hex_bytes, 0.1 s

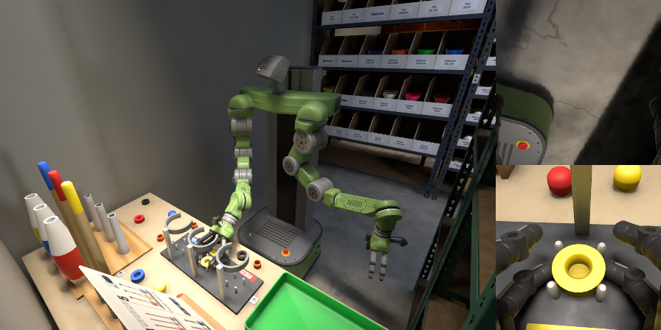R -183 697 634, -50 45 -74, -83 1 56, 55, tips 18 -36 146, 18 36 147, -18 28 145, -18 -28 145. L 474 828 718, 0 100 0, -34 0 -94, 126, tips 18 74 147, 18 -74 147, -18 -74 147, -18 74 147. Base. Camera 1341, -2 45 89, 100 5 0

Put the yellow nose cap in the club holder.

7C480B7717F17E87E38EB80080080080080080080080E80D8007E480D800800800800800800000800800800800800800800800800800800800800800800
